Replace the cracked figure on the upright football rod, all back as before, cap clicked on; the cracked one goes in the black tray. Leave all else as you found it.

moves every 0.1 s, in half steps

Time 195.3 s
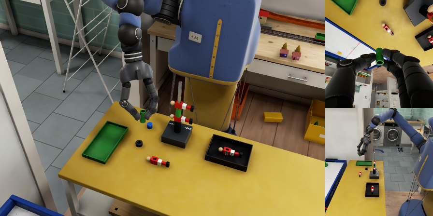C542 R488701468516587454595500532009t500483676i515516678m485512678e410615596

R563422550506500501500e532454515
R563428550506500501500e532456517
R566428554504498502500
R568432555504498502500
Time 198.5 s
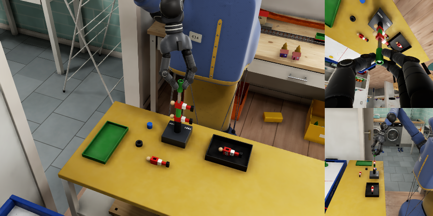C542 R519693495514591460595499532009t500482677i515516678m485512678e422602597

R502540502
R502538502
R502536502
R502532502t500504498i500495498m500498499e493512489
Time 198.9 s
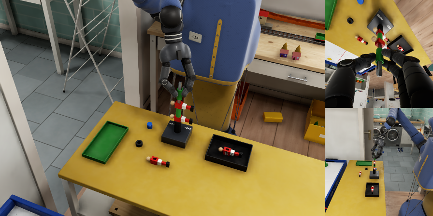C542 R518702495514591460595499532009t500482677i515516678m485512678e420606594

R504524502t500501500i500498500m500499500
R504516502t500499500i500501500m500501500
R502508502t500498500i500502500m500502500
Rt500497500i500503500m500504500
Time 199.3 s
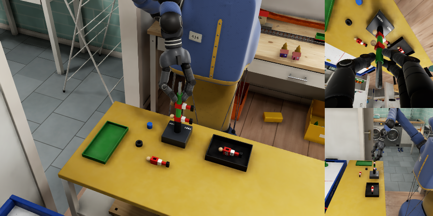C542 R519707495514591460595499532012t500481677i515517678m485513678e420607592

Rt500496500i500505500m500505500
Rt500492500i500509500m500511500
Rt500495500i500506500
hold
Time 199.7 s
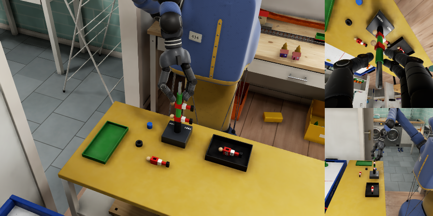C542 R519707495514591460595499532024t500475677i515523678m485521678e420607592

Rt500499500
R502492504t500498500i500502500m500503500
R501480510
R498462516
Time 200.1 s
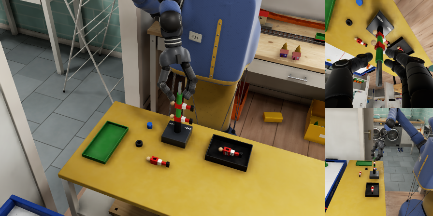C542 R518705496514591460595499532032t500472677i515526678m485526678e420607593

R494446525
R495438527e493480545
R495440527e497480545
R494442517502498502500e497484534
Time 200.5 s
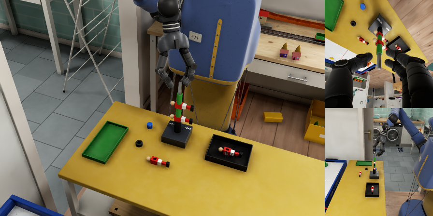C542 R516693501514590460595499532033t500472677i515527678m485527678e419602603

R490442497502494504500e504486522
R483440476503490506500e513484509
R475440450505488510500e525482493
R471446433507484511500e536480478
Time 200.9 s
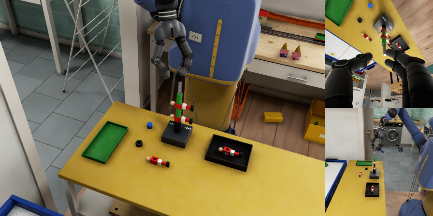C542 R512680496513592463592502538033t500472677i515527678m485527678e422598605

R472468422507482511500e541484464
R470492421507480511500e541492454
R472520424507480511500e538502444
R475544430507478511500e536510438
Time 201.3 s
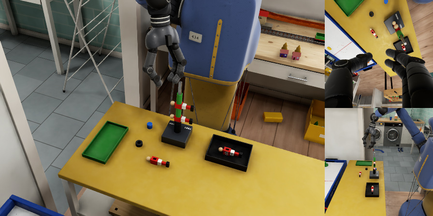C542 R505678479511595471585506553033t500472677i515527678m485527678e432596595

R480566440509476513500e533516434
R483582449509474513500e531522432
R488588461509472513500e528524437
R491592471509472511500e526528439
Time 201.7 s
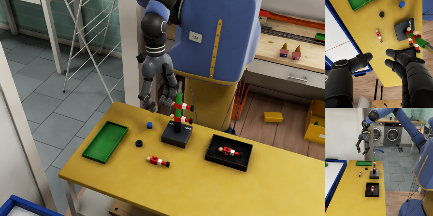C542 R500696467507598481572508569033t500472677i515527678m485527678e439599581

R494596477511474511500e526532439
R496596480511474509500e526534439
R498598484511474507500e522536441
R499596490509476507500
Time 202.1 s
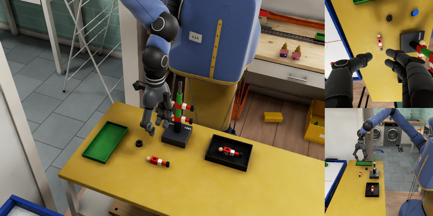C542 R499718463504600491556505583033t500472677i515527678m485527678e445606568

R499596492509478507500
R499594494509480505500
R502586496506484503500e513540454
R502568500504490504500
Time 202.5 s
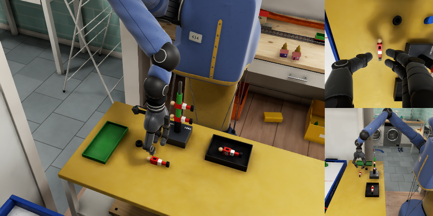C542 R498739461501600498542501591033t500472677i515527678m485527678e449615557

R502550502502494502500
R502532502500496500500e490534479
R502512502500498500500e491524487
Re497512492
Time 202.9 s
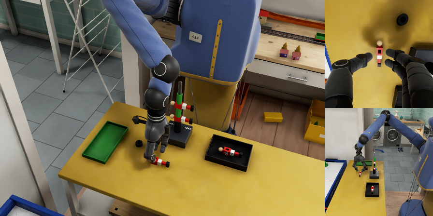C542 R498747461500600500539500592033t500472677i515527678m485527678e448620554

hold
hold
R502512502t500502500i500499500
R502526504t500505498i500497499m500497499
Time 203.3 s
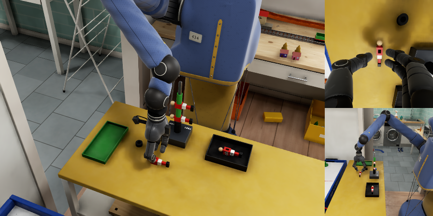C542 R498748461500600500539500592032t500472677i515527678m485527678e448620553

R502534504t500502500i500499500m500499500
R502532502500500502500t500499500m500499500
R502524502t500498501
R504516502
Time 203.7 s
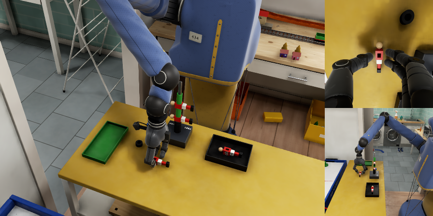C542 R498755461500600500539500592029t500474676i515526678m485526678e447624551

R502508502
hold
hold
Rt500505500i500495500m500496500
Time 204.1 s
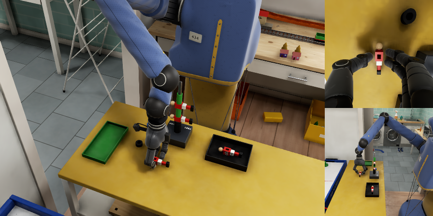C542 R498757462500600500539500592030t500473677i515526678m485526678e447625550

hold
Rt500505500i500495500m500496500
Rt500505500i500495500m500496500
Rm500496500
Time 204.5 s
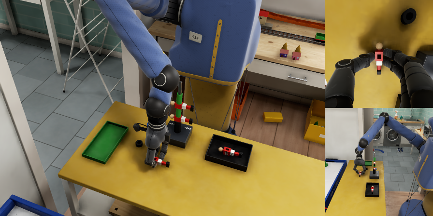C542 R498757461500600500539500592018t500479677i515520678m485521678e447625550

Rt500501500i500499500m500501500
Rt500506498i500496498m500497499
Rt500511496i500492497m500493498
Rt500511495m500492497
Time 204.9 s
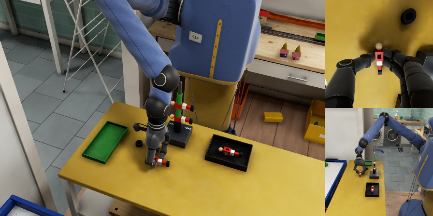C542 R498757461500600500539500592015t500482676i515519678m485519677e447625550

Rt500510496i500491497m500492498
Rm500493498
Rt500509497
Rt500508497
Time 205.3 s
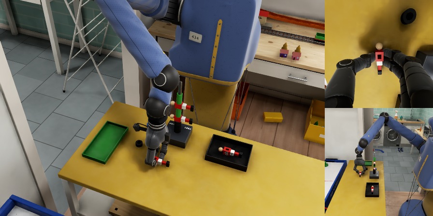C542 R498757461500600500539500592014t500482676i515519678m485519678e447625550

R502488502
R502474502i500492498m500494498
R504458502
R504448502
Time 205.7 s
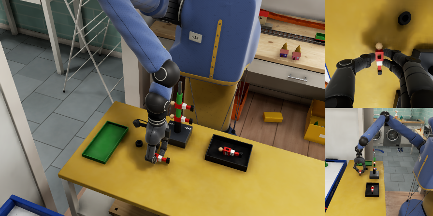C542 R498751462500600500539500592014t500482676i515519678m485519677e447623552

R504434502t500508497e514468517
R504416504t500507497i500493497e517458524
R507402507t500507498e517454528
R509396509i500493498m500495499e519454530
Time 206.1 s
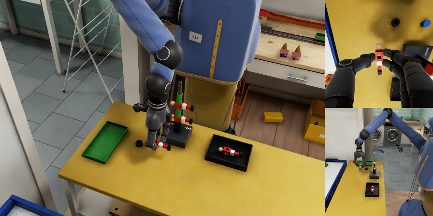C542 R499732463500600499539501592015t500481676i515518678m485519677e450613558

R513394511e523452530
R516394516e525452532
R518396520t500507497i500494498m500495498e528452533
R521398526t500506498i500495498m500496498e528454535
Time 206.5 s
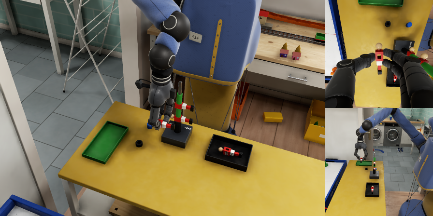C542 R502709466500600499539501592015t500482676i515518678m485519678e455601567

R525400530t500505498e528456535
R530404533t500504498m500497499e528456537
R534408539502502500500e528458537
R537410546t500506498m500496499e526460540
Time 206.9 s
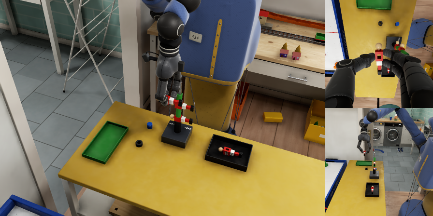C542 R508688474500600500540501592015t500481676i515518678m485519678e460591576

R544418554t500508497i500494498m500495498e523462544
R549428561t500509497i500493498m500494498
R551442565
R553462567
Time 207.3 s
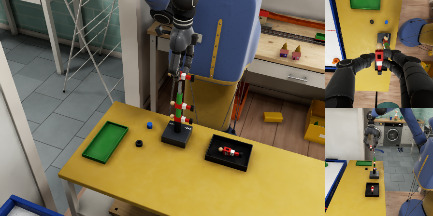C542 R518674488499600499539501592014t500482676i515518678m485519677e464582587

R549490561t500508497
R539518548
R525532532e479510496
R514536517
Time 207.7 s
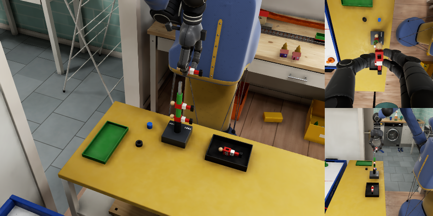C542 R525678497499600500540500592014t500482676i515518678m485519677e461582590

R509526507t500507498
R506512503500500500500
hold
Ri500494498m500495499
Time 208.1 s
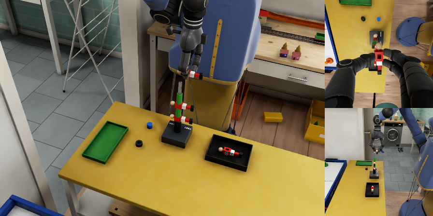C542 R525681498499600500540500592015t500481677i515518678m485519677e459583589

Rt500506498m500496499
R498500496500502500500
R487506491502506500500t500505498i500495498
R481508488502508502500m500496499
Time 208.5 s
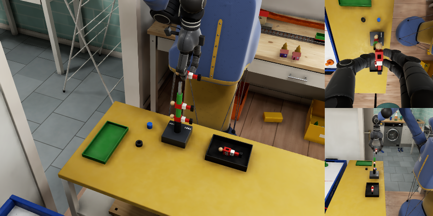C542 R523682496499600501542500591015t500481677i515518678m485519678e458584588

R480508486500508502500
R487508491500506502500
R494510497
R500510500
